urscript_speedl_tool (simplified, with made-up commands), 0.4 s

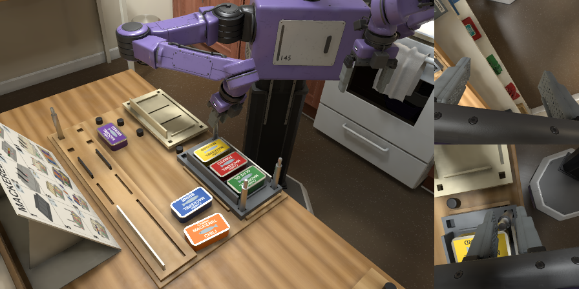R 27 651 835, -25 93 28, 76 1 65, 28. L 403 499 805, 0 100 0, 100 0 4, 94. Base. Camera 757, 3 67 74, 100 -4 0

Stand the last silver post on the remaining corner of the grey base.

right: speedl(in_tool([0.036, -0.013, -0.105, 0.00, 0.00, 0.00]), a=5)
right: rq_move(180)
left: speedl(in_tool([0.000, 0.000, 0.000, 0.00, 0.00, 0.00]), a=5)
left: rq_move(0)
set_base([0.000, 0.000, 0.000])
